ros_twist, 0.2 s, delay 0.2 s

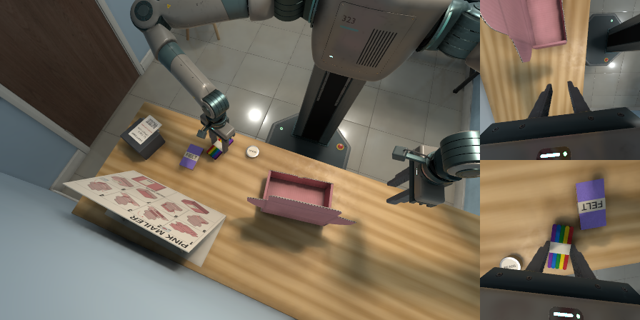R 426 -366 854, 8 -3 -100, -34 -94 0, 50. L 478 211 1068, -1 1 -100, -99 -12 1, 40. Base. Camera 794 -88 1753, -35 -18 -92, -37 93 -5

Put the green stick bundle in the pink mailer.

right_twist: {linear: {x: -0.008, y: 0.002, z: 0.097}, angular: {x: 0.00, y: 0.00, z: 0.00}}
right_gripper: {position: 0.042}
left_twist: {linear: {x: 0.000, y: 0.000, z: 0.000}, angular: {x: 0.00, y: 0.00, z: 0.00}}
left_gripper: {position: 0.040}
cmd_vel: {linear: {x: 0.000, y: 0.000}, angular: {z: 0.00}}
